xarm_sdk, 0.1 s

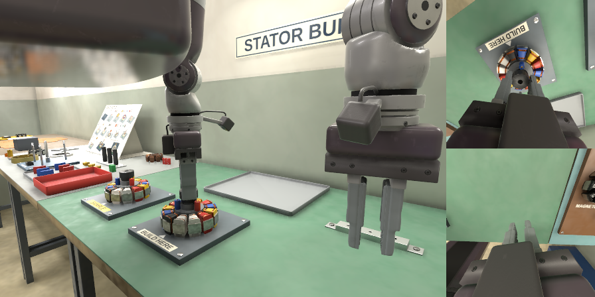R 295 -263 112, 0 1 -100, 48 -88 0, 19. L 230 71 87, -1 0 -100, 35 94 0, 36. Base. Camera 18 -406 259, 52 84 -17, 84 -53 -2
right.set_servo_cartesian([295.2, -263.4, 112.0, -179.8, -0.3, 28.4])
right.set_gripper_position(176)
left.set_servo_cartesian([229.6, 70.7, 86.9, -179.9, -0.3, 159.7])
left.set_gripper_position(325)
base.move(0.0, 0.0, 0.0)

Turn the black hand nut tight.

right.set_servo_cartesian([295.3, -263.2, 112.0, -179.8, -0.3, 28.4])
left.set_servo_cartesian([229.5, 70.7, 86.4, -179.9, -0.3, 159.8])
left.set_gripper_position(434)
base.move(0.0, -0.2, 0.0)
